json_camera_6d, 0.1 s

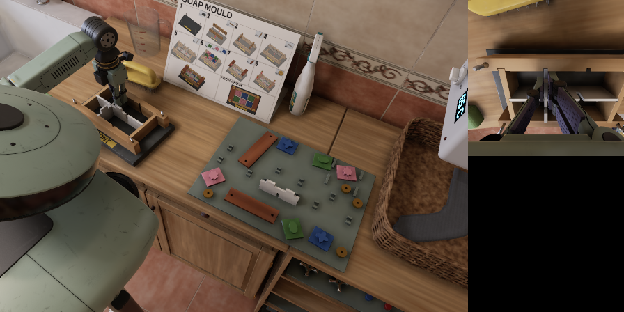R -368 -181 1117, -7 56 82, 81 51 -28, 5. Base. Camera 911, 7 -56 -82
{"arm": {"position": [-0.368, -0.181, 1.117], "rotation": [0.577, -0.651, 0.494, 0.814, 0.509, -0.279], "gripper": 0.005}, "base": [0.000, 0.000, 0.000]}

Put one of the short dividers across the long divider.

{"arm": {"position": [-0.368, -0.181, 1.117], "rotation": [0.577, -0.651, 0.493, 0.814, 0.510, -0.279], "gripper": 0.020}, "base": [0.000, 0.000, 0.000]}
